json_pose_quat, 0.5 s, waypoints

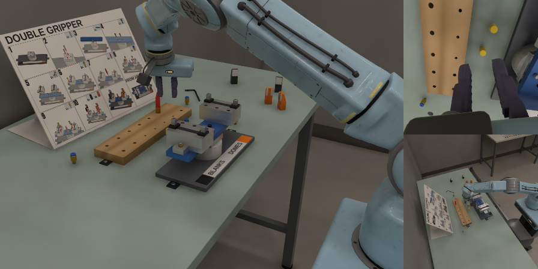R 666 -229 135, 6 -17 -98, -93 -36 1, 24. Base. Camera 94 651 549, 41 -79 -45, -88 -47 2
{"arm": {"position": [0.666, -0.229, 0.135], "rotation": [0.053, 0.823, -0.562, 0.070], "gripper": 0.024}, "base": [0.000, 0.000, 0.000]}

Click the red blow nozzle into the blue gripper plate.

{"arm": {"position": [0.744, -0.313, 0.099], "rotation": [0.054, 0.915, -0.378, 0.127]}}
